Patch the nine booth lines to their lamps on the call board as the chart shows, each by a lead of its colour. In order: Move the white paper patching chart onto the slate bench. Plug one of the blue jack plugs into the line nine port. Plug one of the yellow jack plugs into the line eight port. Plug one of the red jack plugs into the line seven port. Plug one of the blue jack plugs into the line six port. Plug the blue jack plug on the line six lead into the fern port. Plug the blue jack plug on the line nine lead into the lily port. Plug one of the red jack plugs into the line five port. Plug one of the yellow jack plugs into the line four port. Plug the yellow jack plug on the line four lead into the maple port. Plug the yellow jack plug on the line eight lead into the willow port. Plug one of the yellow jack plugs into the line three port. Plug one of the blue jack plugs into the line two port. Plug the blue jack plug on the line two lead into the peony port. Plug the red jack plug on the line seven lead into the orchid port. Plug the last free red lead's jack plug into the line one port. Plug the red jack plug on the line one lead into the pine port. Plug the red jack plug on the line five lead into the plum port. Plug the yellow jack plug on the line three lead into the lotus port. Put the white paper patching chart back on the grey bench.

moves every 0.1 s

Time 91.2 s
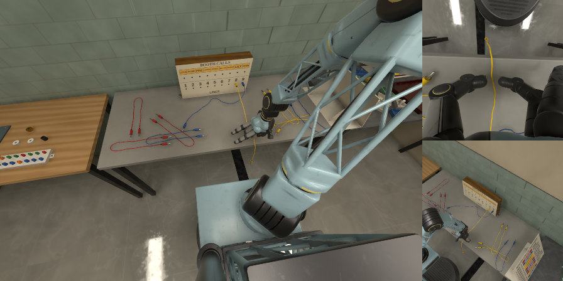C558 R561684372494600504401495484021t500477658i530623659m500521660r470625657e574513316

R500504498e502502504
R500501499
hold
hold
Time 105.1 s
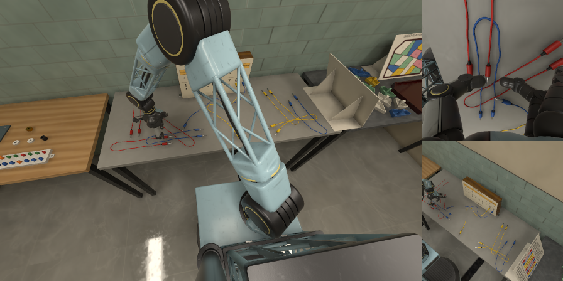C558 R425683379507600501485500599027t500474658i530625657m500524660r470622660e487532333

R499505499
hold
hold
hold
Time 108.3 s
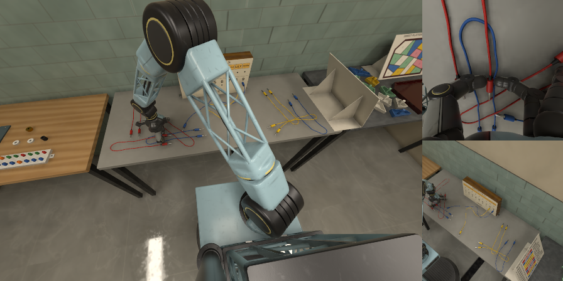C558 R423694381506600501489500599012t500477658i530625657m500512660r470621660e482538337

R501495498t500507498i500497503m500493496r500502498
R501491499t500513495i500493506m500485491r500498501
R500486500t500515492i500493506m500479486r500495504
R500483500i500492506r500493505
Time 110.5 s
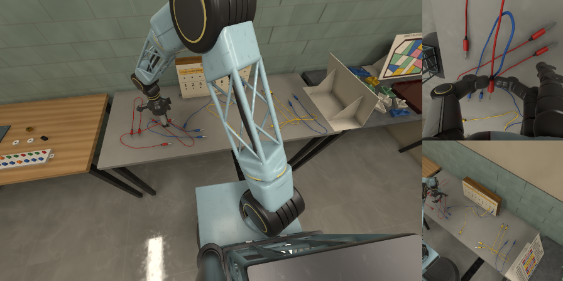C558 R436667390508600499467504594007t500482657i530598675m500512661r470603673e498526333

R546466534495478498500
R548469535495478498500
R549472536496478498500
R550476536497479497500
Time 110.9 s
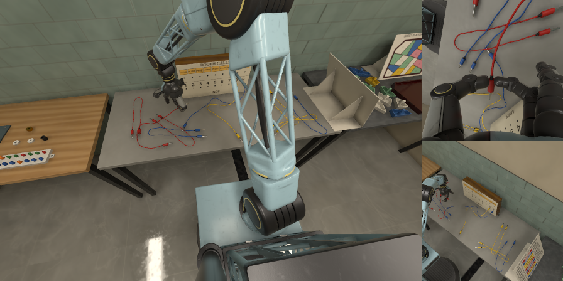C558 R456655404511599496439510579007t500482657i530598675m500512661r470603673e513523336

R552483538497479497500
R552487539497478497500
R554492539497478496500
R554496539498478496500
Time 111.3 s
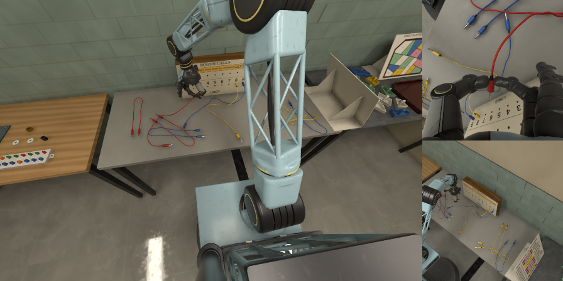C558 R478649420516599496418516555007t500482657i530598675m500512661r470603673e524523341

R553500540498478496500
R553501540499478496500
R554505539499478496500
R554509537499477496500
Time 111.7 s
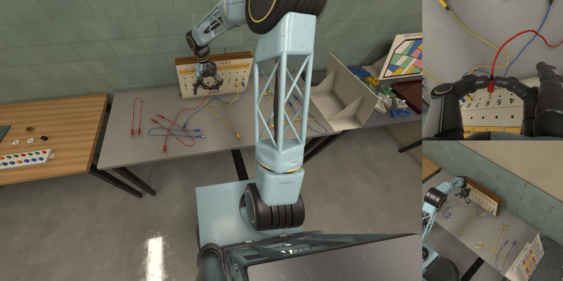C558 R501651436522598500406521526007t500482657i530598675m500512661r470603673e533527347

R554518533500477496500
R553526528501477496500
R551535521501477495500
R546540517501478495500e520513514
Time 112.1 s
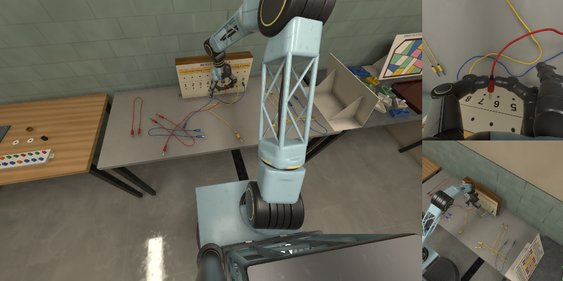C558 R523662447527596507404527494007t500482657i530598675m500512661r470603673e541532353

R537539516501481496500
R527533517501485498500
R514521517502491499500
R505511515502496499500
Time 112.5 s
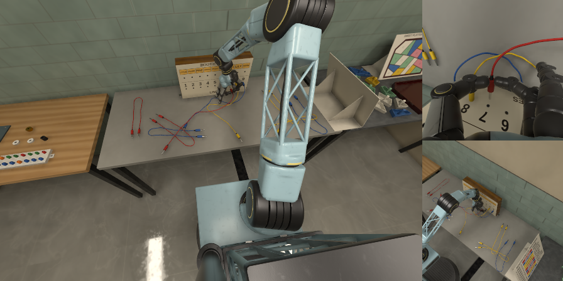C558 R533674454528595513408530476007t500482657i530598675m500512661r470603673e547538360

R500503509
R499501504
R499500501
hold
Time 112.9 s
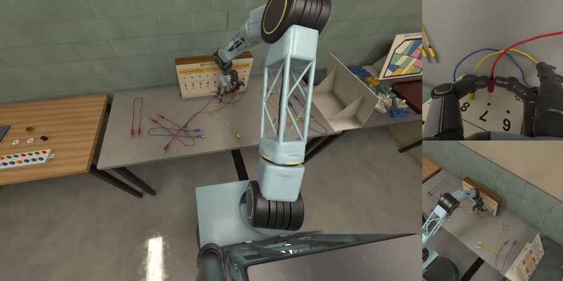C558 R533675456528595513408531476007t500482657i530598675m500512661r470603673e547540361

R499500500500499500500
hold
hold
hold
hold
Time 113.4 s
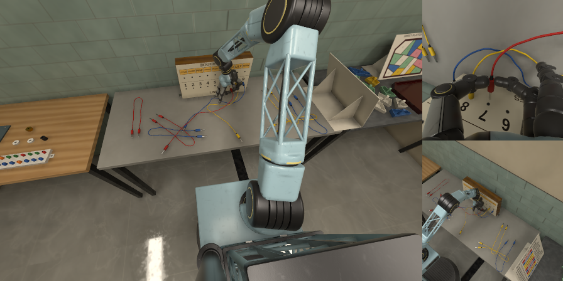C558 R533675456528595514408531476007t500482657i530598675m500512661r470603673e547540361

R500500499
hold
hold
hold
R499500501500502500500
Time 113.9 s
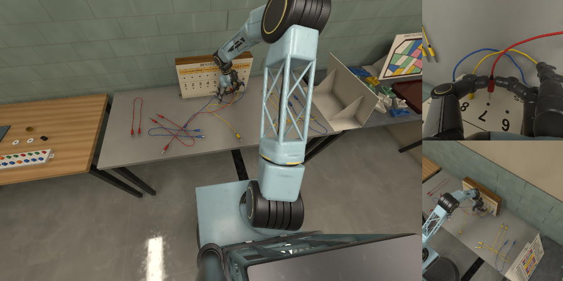C558 R533675456528595514408531476007t500482657i530598675m500512661r470603673e547539361

R498500503500504500500
R498500505501504500500
R499500506501503500500
R499500505
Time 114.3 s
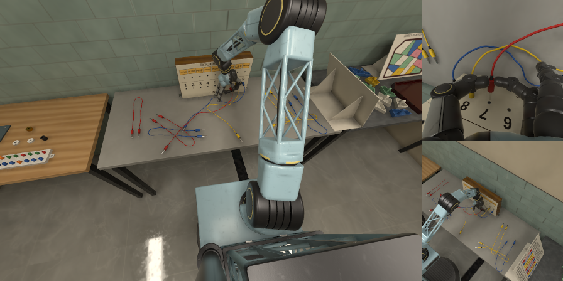C558 R532675458529595513407531481007t500482657i530598675m500512661r470603673e545541362

R499500505
R499500505
R500499505
R500500505
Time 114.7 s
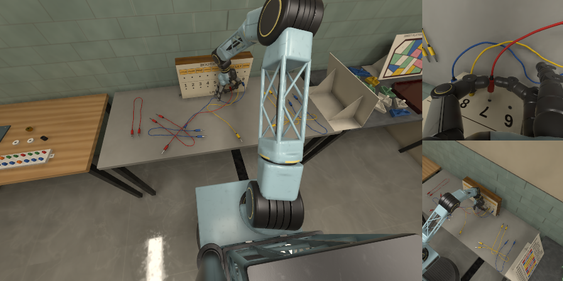C558 R532675460529595513407531481007t500482657i530598675m500512661r470603673e545542363

R499501504
R499502504
R499502504
R499501505
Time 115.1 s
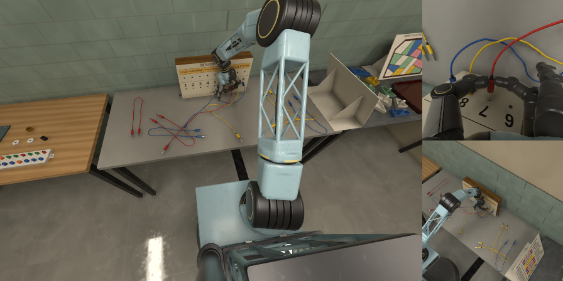C558 R531675462529595513407531481007t500482657i530598675m500512661r470603673e545543365

R499499505
R499499505
R499499505
R498500506
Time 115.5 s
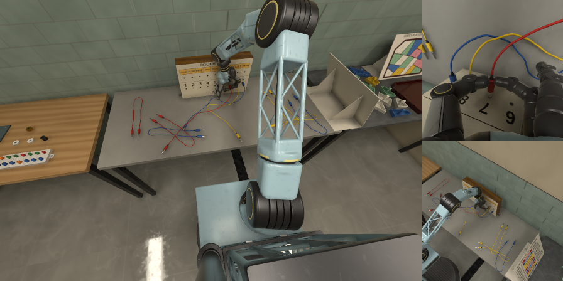C558 R531675464529595513407531481007t500482657i530598675m500512661r470603673e545545366

R498500507501499500500
R498500506
R499500504
hold
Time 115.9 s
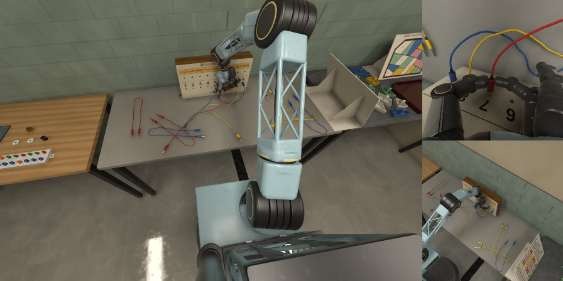C558 R531675466529595514407531480007t500482657i530598675m500512661r470603673e544545366

hold
R500501500t500510495i500499500m500482489r500504497
R500501500501498501500t500504498m500493496r500502499
R500501498502495501500t500499500i500501500m500499500r500501500
R501502497504493501500i500501500m500501500
